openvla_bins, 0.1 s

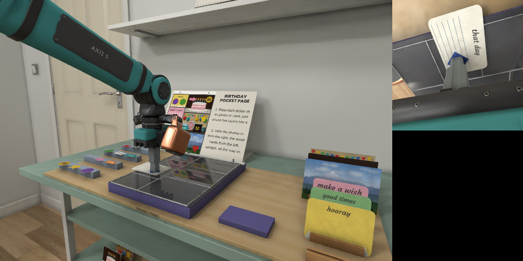R -122 108 690, 0 98 19, 54 -16 83, 0. Camera 288, 0 -98 -19

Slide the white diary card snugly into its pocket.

121 124 134 128 126 128 1
